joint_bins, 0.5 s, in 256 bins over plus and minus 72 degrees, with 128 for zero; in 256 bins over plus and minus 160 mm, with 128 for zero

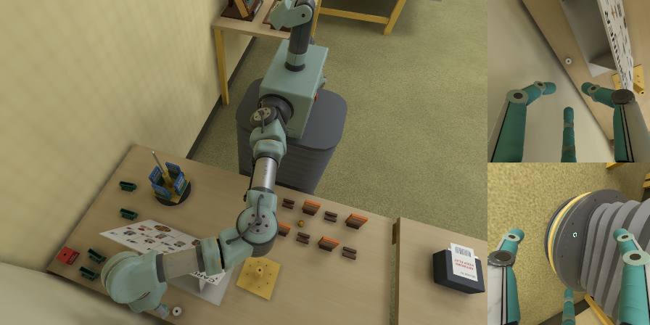R joints -19 36 -57 43 -54 33 35, -78 -313 408, -12 48 -87, 42 82 39, 142, tips 0 -82 147, 71 41 147, -71 41 147. L joints 64 109 -62 72 -126 114 -162, 173 776 1040, 0 9 -100, 2 -100 -9, 46, tips 0 31 147, 27 -16 146, -27 -16 146. Torso joints 366. Base. Camera -78 747 1820, 19 -50 -85, -94 -35 -1

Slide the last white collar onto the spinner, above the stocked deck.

128 128 128 128 128 128 128 255 128 128 128 128 128 128 128 128 128 151 121 71 121 154 81 146 82 128 128 128 128 128 128 128 128 128 128 128 128 128
